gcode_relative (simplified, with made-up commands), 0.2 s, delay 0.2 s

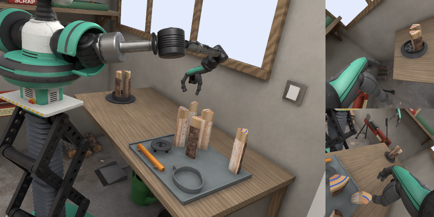R 445 -458 254, 0 -1 -100, 9 100 -1, 51, tips 15 14 125, 24 80 126, 7 80 125, -10 40 66, -21 39 59. L 412 324 294, 0 0 -100, -99 -11 0, 96, tips 15 12 123, 21 -106 124, 4 -106 125, -13 -107 122, -28 -104 102. Base. Camera -686 -904 643, 82 43 -38, 50 -86 11

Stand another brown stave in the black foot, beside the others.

T1 G91 G1 X-0.1 Y-0.4 Z-0.6 A0.0 B0.0 C0.0 S51.8
